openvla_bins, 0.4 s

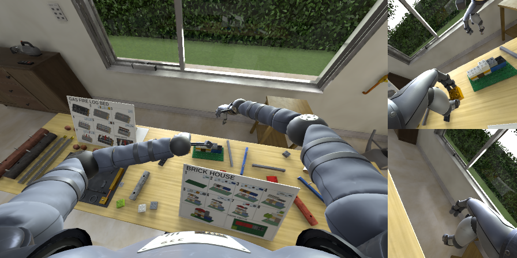R 174 -63 875, -1 62 79, -34 -74 58, 54, tips 15 12 124, 24 81 125, 7 81 125, -10 40 66, -21 39 60. L -34 97 683, 0 63 78, 2 78 -63, 25, tips 15 -27 124, 24 -67 125, 5 -67 125, -10 -43 56, -22 -42 51. Base. Head 0 52. Camera 766, 0 -62 -78

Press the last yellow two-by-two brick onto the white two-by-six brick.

128 128 128 128 128 128 144 128 128 128 128 128 128 128 128 128 128 128 128 128 128 128 176 107 176 129 142 144 27 128 128 128 128 128 128 128 128 128 128 128 128 128 128 128 128 128 128 128 128
